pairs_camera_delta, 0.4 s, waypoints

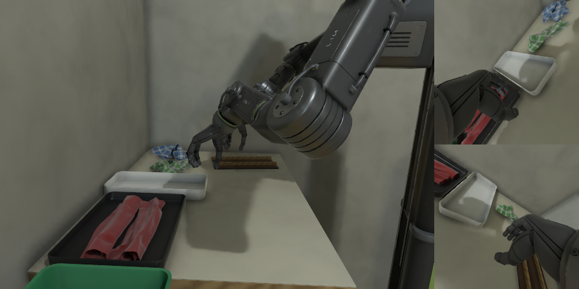R 55 5 1034, -4 98 20, -93 -11 35, 36, tips 13 15 105, 18 64 105, 3 64 106, -11 64 102, -23 67 92. L -27 49 833, -1 96 27, 93 10 -35, 37, tips 12 -15 104, 17 -64 105, 3 -64 105, -11 -65 102, -23 -66 92. Base. Camera 373, 2 -97 -24

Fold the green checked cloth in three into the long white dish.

R: position x=-1 y=+0 z=-1 rotation rx=+0.2 ry=+0.0 rz=-0.1 grip=+1 thumb thumb_x=+0 thumb_y=+0 thumb_z=+0 index index_x=+0 index_y=+0 index_z=+0 middle middle_x=+0 middle_y=+0 middle_z=+0 ring ring_x=+0 ring_y=+0 ring_z=-1 little little_x=+0 little_y=+0 little_z=+0 | L: position x=-1 y=+1 z=-1 rotation rx=+0.2 ry=+0.0 rz=-0.1 grip=-1 thumb thumb_x=+0 thumb_y=+0 thumb_z=+0 index index_x=+0 index_y=+0 index_z=+0 middle middle_x=+0 middle_y=+0 middle_z=+0 ring ring_x=+0 ring_y=+0 ring_z=+0 little little_x=+0 little_y=+0 little_z=+0 | base forward=+0 left=-15 turn_left=-3.2
